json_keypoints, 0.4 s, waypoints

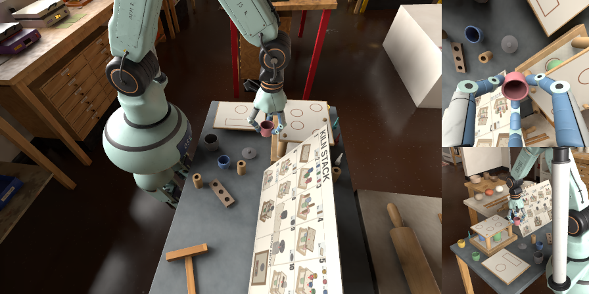R 398 -20 180, 0 -1 -100, 92 38 -1, 40, tips 0 -29 146, 25 14 146, -23 13 146. Base. Camera 386 -554 705, -18 62 -76, 98 18 -9
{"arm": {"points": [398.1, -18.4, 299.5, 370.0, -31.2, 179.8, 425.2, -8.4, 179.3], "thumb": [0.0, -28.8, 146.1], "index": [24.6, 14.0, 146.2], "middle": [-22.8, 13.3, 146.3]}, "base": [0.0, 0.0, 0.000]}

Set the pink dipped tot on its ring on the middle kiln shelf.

{"arm": {"points": [473.2, 72.2, 309.9, 451.7, 64.2, 190.0, 494.0, 80.1, 189.8], "thumb": [0.0, -21.9, 143.7], "index": [13.5, 8.4, 142.4], "middle": [-12.8, 6.3, 142.3]}, "base": [-0.2, 0.0, 0.000]}
